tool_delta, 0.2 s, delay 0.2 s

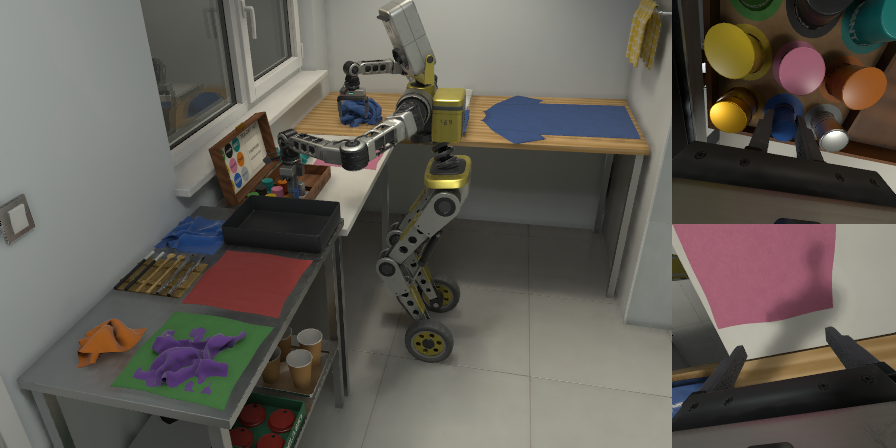R 36 818 2546, 0 100 0, -97 0 26, 110. L -201 893 1899, 0 100 0, 26 0 97, 29. Base. Camera 959, -3 48 88, 100 5 0

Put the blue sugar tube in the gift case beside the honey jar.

R500500500 L500500501500500500510 B500500500
